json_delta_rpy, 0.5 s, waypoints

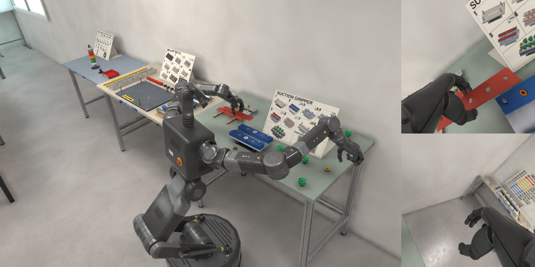R 524 -608 1072, 0 0 -100, 60 -80 0, 46, tips 15 16 124, 23 77 125, 6 78 126, -10 40 66, -22 39 60. L 497 205 986, 0 0 -100, -98 -18 0, 40, tips 15 -18 124, 24 -73 125, 6 -73 125, -10 -41 61, -21 -40 55. Base. Camera -577 -1288 2066, 39 74 -55, 85 -52 -11

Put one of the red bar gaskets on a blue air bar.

{"right": {"position": {"x": -0.3, "y": -0.5, "z": -0.3}, "thumb": {"thumb_x": -0.1, "thumb_y": -0.1, "thumb_z": 0.0}, "ring": {"ring_x": 0.0, "ring_y": -0.1, "ring_z": -0.6}, "little": {"little_x": 0.2, "little_y": 0.0, "little_z": 0.0}}, "left": {"position": {"x": 0.8, "y": -170.6, "z": -0.6}, "rotation": {"roll": -0.1, "pitch": 0.0, "yaw": 0.0}, "grip": 0.27, "thumb": {"thumb_x": 0.2, "thumb_y": -6.3, "thumb_z": -0.8}, "index": {"index_x": -0.3, "index_y": 2.8, "index_z": -0.5}, "middle": {"middle_x": -0.1, "middle_y": 3.5, "middle_z": -0.9}, "ring": {"ring_x": -0.1, "ring_y": 0.7, "ring_z": 0.3}, "little": {"little_x": 0.3, "little_y": 0.0, "little_z": -0.1}}}
